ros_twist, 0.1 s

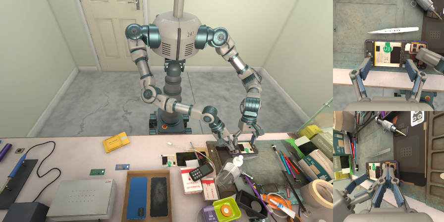R 541 266 27, 39 60 -70, 2 -76 -64, 0. L 516 345 21, 38 4 -92, 3 -100 -4, 84. Base. Camera 940 -99 707, -69 5 -72, 4 100 3

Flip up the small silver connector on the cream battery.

right_twist: {linear: {x: 0.000, y: 0.000, z: 0.000}, angular: {x: 0.00, y: 0.00, z: 0.00}}
right_gripper: {position: 0.000}
left_twist: {linear: {x: -0.003, y: 0.007, z: 0.011}, angular: {x: 0.00, y: 0.00, z: 0.00}}
left_gripper: {position: 0.084}
cmd_vel: {linear: {x: 0.000, y: 0.000}, angular: {z: 0.00}}
